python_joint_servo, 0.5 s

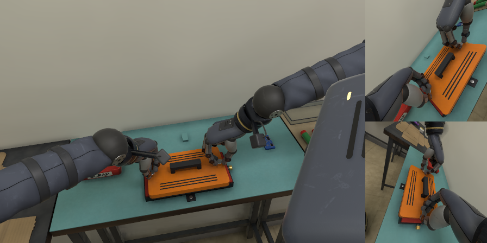R joints 125 36 -123 123 88 -34 33, 445 -42 51, -1 -1 -100, 57 82 -1, 9, tips 15 34 124, 23 57 125, 6 59 125, -10 42 56, -22 41 51. L joints 122 52 -122 122 81 -43 38, 486 140 51, -1 -1 -100, -80 60 0, 9, tips 14 -35 125, 24 -59 125, 6 -58 125, -10 -41 57, -22 -41 52. Torso joints 565. Base. Camera 19 194 608, 72 -24 -65, -36 -93 -6
right.servo_j([2.175, 0.636, -2.152, 2.141, 1.538, -0.591, 0.577])
right.gripper.move(0.009)
right.move_thumb(0.015, 0.034, 0.124)
right.move_index(0.023, 0.057, 0.125)
right.move_middle(0.006, 0.059, 0.125)
right.move_ring(-0.010, 0.042, 0.056)
right.move_little(-0.022, 0.041, 0.051)
left.servo_j([2.128, 0.909, -2.129, 2.132, 1.421, -0.752, 0.660])
left.gripper.move(0.009)
left.move_thumb(0.014, -0.035, 0.125)
left.move_index(0.024, -0.059, 0.125)
left.move_middle(0.006, -0.058, 0.125)
left.move_ring(-0.010, -0.041, 0.057)
left.move_little(-0.022, -0.041, 0.052)
torso.move(0.565)
base.move(0.000, 0.000, 0.000)

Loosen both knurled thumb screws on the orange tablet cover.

right.servo_j([1.844, 0.684, -1.818, 1.873, 2.141, -0.901, -0.677])
right.gripper.move(0.000)
right.move_thumb(0.016, 0.048, 0.120)
right.move_index(0.022, 0.051, 0.123)
right.move_middle(0.006, 0.052, 0.122)
right.move_little(-0.021, 0.041, 0.051)
left.servo_j([2.062, 0.739, -2.015, 2.205, 1.137, -1.251, 1.628])
left.gripper.move(0.000)
left.move_thumb(0.018, -0.051, 0.120)
left.move_index(0.022, -0.053, 0.123)
left.move_middle(0.006, -0.052, 0.122)
left.move_little(-0.022, -0.042, 0.051)
